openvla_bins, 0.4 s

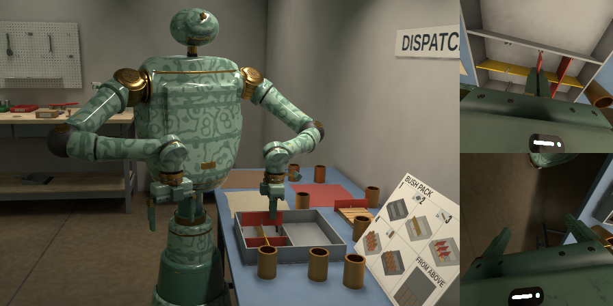R -165 197 1171, -1 97 24, 84 -12 53, 110. L 143 210 1372, -2 97 25, 11 25 -96, 2. Base. Camera 634, 1 -97 -24

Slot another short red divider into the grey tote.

128 128 128 128 128 128 255 127 136 130 128 128 128 1 128 128 128
